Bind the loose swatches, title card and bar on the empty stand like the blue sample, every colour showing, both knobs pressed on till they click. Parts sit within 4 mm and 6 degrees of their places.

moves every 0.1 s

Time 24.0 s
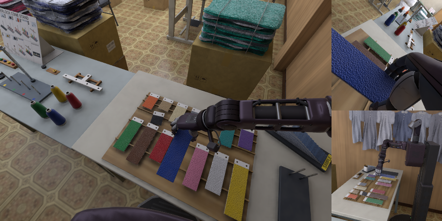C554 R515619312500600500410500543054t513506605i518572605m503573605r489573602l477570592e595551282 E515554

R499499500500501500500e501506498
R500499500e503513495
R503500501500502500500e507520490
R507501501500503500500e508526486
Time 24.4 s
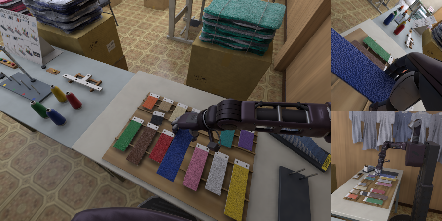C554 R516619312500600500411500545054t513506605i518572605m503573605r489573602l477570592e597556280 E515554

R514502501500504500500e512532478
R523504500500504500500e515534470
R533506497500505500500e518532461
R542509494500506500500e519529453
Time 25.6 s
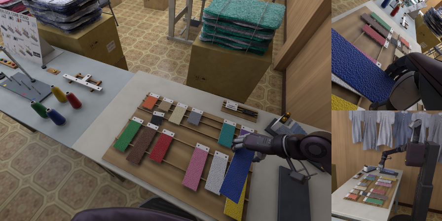C554 R569626296499600500416499555054t513506605i518572605m503573605r489573602l477570592e613572227 E515554

R538492478500495499500e504478473
R533491481500494499500e503479479
R528489484500494500500e502480484
R522490487499494500500e502482489
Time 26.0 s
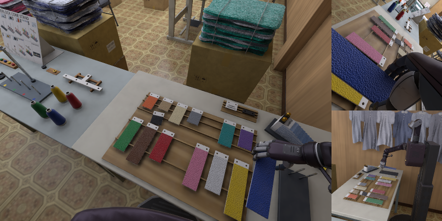C554 R582622289499600500412499548054t513506605i518572605m503573605r489573602l477570592e615563217 E515554

R517491490499495500500e501487493
R511492494499496500500
R506495496500497500500
R502498498
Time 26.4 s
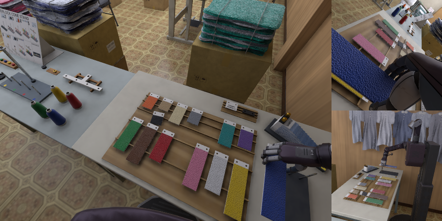C554 R587620286499600500410499543054t513506605i518572605m503573605r489573602l477570592e615559215 E515554

R500499500
hold
hold
R504495499
R511491496t499512500i499494500m500497501
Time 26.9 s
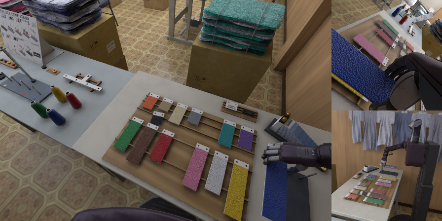C554 R587619286499600500410499543054t513506605i518572605m503573605r489573602l477570592e615558215 E515554

R525494491
R538501486
R547510483499500499500
R549517483
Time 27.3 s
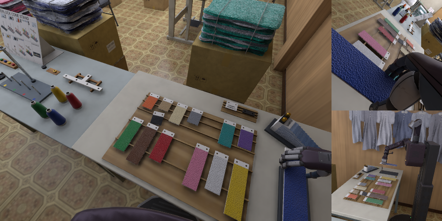C554 R601619281500600500410500543054t513506605i517572605m503573606r489573602l477570592e616548214 E515554

R545526483
R539532485
R525533490
R512528495
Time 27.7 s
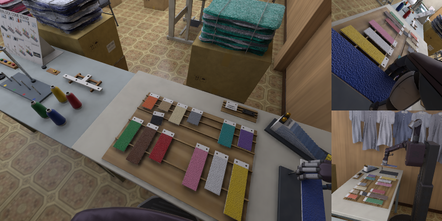C554 R617630276499600500410500543054t513506605i517572605m503573606r489573602l477570592e615558214 E515554

R503516499
R500506500
hold
hold
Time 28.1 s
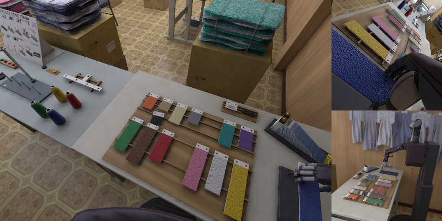C554 R618635275500600499410500543054t513506605i517572605m503573606r489573602l477570592e614562215 E515554

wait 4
R499499500
hold
hold
R502499499
R505499497
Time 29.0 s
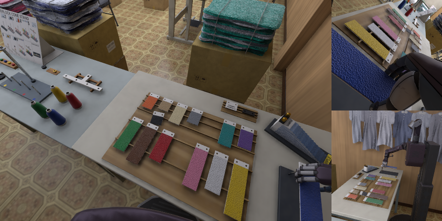C554 R619635275500600499410500543054t513506605i517572605m503573606r489573602l477570592e614562215 E515554

R506499497500500501500
R506500496499500501500
R504501497
R502503498
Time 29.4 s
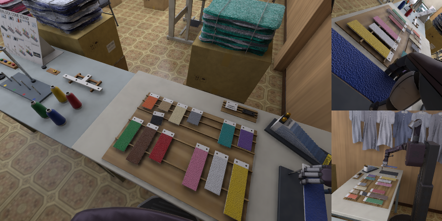C554 R621635274499600499410500543054t513506605i517572605m503573606r489573602l477570592e614563215 E515554

R500504499
R499505500
R499506500
R499506500
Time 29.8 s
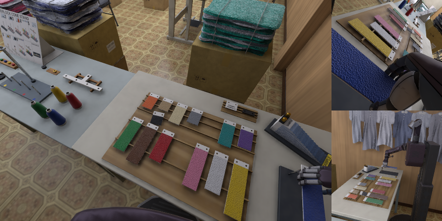C554 R621637273499600499410500543054t513506605i517572605m503573606r489573602l477570592e614565215 E515554

hold
hold
hold
R499503501
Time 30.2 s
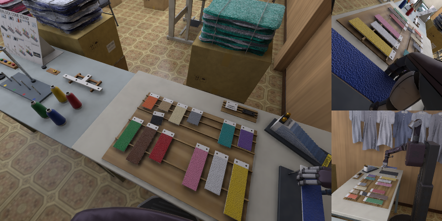C554 R621638273499600499410500543054t513506605i517572605m503573606r489573602l477570592e614566216 E515554

R499507501
R499514501
R499519500
R499523500
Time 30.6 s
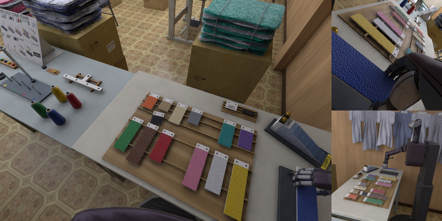C554 R621644273499600499410500543054t513506605i517572605m503573606r489573602l477570592e613570217 E515554

R499523500
R499523501
R499522500
R499519500
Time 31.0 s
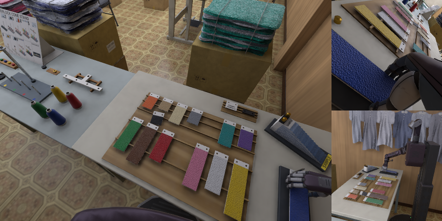C554 R621653273499600499410500543054t513506605i517572605m503573606r489573602l477570592e610578219 E515554

R499515501
hold
R499503500
hold
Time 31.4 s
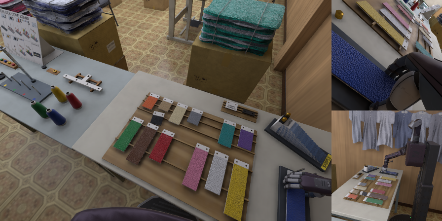C554 R621656274499600499410500543054t513506605i517572605m503573606r489573602l477570592e609581221 E515554

hold
R500500500t500506500i500497500m500498500r500499500
Rt501500500i500500501m500500501r500499500
R500499500t500498500i500502500m500502500r500502500l500502500
R498497501t500496500i500504500m500504500r500505500l500505500
R494493502t499490500i500511500m500512500r500511500l500512497
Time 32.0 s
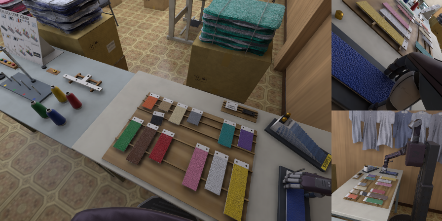C554 R621656274499600499410500543061t513503605i517576606m503576606r489576602l477574592e609581220 E515554

R487489503m500510500r500510500l500511496
R472488506i500505499m500506499l500508497
R458490510r500502500l500504498
R448492513e504487492
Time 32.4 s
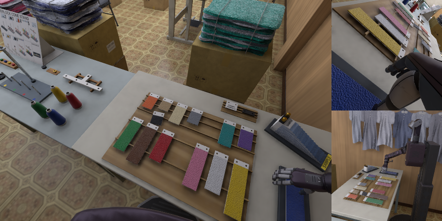C554 R609652277500600499410500543076t512495605i517581607m503584605r489585602l477584588e611576217 E515554

R444494514501501500500
R443497514
R443499513
R444502514
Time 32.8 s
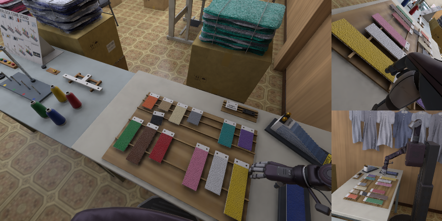C554 R588650282500600499410501544075t512495605i517580607m503584605r489585602l477584588e611575216 E515554

R447505513501500500500
R457507511
R471509508
R485506504
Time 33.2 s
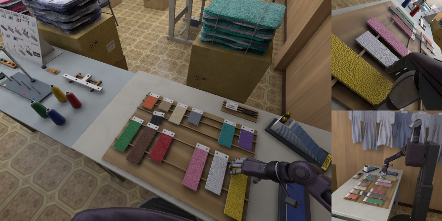C554 R573653285500600500410500544075t512495605i517580607m503584605r489585602l477584588e609582219 E515554

R494503501
hold
hold
hold
R499506500t500510499i501495498m500488500r500489500l500494503
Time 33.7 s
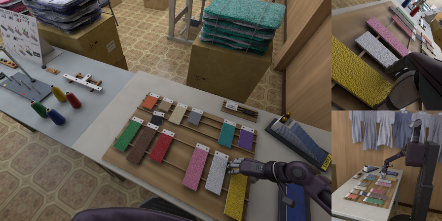C554 R572654286500600500410500544075t512495605i517581607m503584605r489585602l477584588e608583219 E515554

R499512500t500511500
R499511500t500509499m500489500r500489500l500493503
Rt500502499i500498499r500496500
Rm500499500r500494500l500493501
